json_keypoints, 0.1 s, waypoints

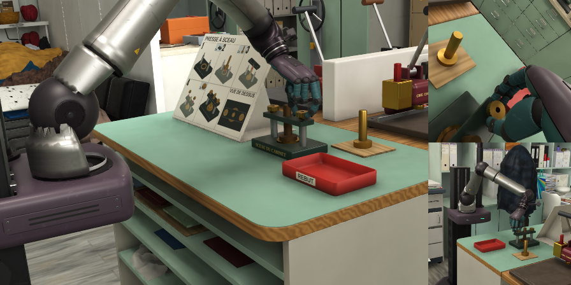R 613 118 110, 0 0 -100, 39 -92 0, 22, tips 15 27 124, 24 63 125, 7 65 125, -10 40 63, -22 39 57. Camera -53 -908 382, 38 89 -27, 91 -41 -7
{"arm": {"points": [613.2, 117.6, 229.9, 605.0, 137.5, 110.0, 621.5, 98.7, 109.8], "thumb": [15.5, 26.9, 124.3], "index": [23.8, 63.4, 125.0], "middle": [6.6, 64.6, 125.3], "ring": [-9.5, 40.2, 63.5], "little": [-21.6, 39.4, 57.4]}}

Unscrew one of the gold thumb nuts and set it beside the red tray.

{"arm": {"points": [613.0, 117.5, 230.8, 600.5, 124.4, 110.9, 624.6, 111.0, 110.8], "thumb": [16.5, 48.3, 117.8], "index": [22.3, 55.3, 122.6], "middle": [6.3, 54.5, 121.7], "ring": [-9.5, 40.2, 60.5], "little": [-20.5, 39.4, 55.8]}}
